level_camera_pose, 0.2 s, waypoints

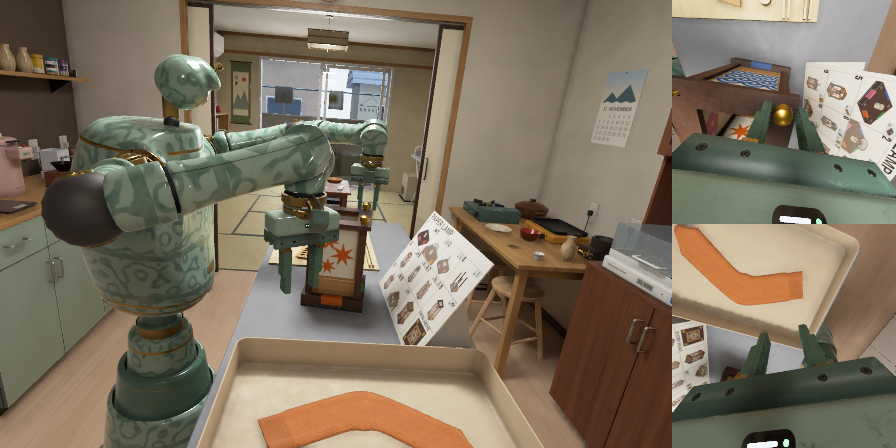R -39 285 573, 0 100 0, -85 0 -53, 40. L 117 287 1125, 0 100 0, 98 0 -18, 33. Base. Camera 1405, 2 30 95, 100 -7 0
R490571393500600500415500447040 L529572531500600500598500482033 B500500500

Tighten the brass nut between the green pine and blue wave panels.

L529572531500600500594500534033
